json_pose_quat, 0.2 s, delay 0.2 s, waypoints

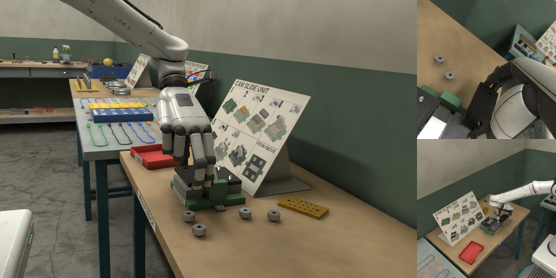R 536 89 99, 0 1 -100, 6 -100 -1, 102, tips 22 6 177, 33 129 178, 9 129 178, -14 61 79, -31 59 72. Base. Camera 316 -655 389, 32 91 -26, 95 -31 4
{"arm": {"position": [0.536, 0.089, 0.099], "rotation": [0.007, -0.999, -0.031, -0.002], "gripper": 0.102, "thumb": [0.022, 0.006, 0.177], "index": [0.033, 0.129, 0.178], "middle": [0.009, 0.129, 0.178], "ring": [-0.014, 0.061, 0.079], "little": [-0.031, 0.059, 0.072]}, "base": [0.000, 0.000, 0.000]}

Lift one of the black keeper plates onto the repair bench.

{"arm": {"position": [0.518, 0.017, 0.065], "rotation": [0.001, -1.000, -0.029, 0.004], "gripper": 0.087, "thumb": [0.023, 0.037, 0.175], "index": [0.032, 0.115, 0.179], "middle": [0.008, 0.113, 0.176], "little": [-0.030, 0.059, 0.072]}}
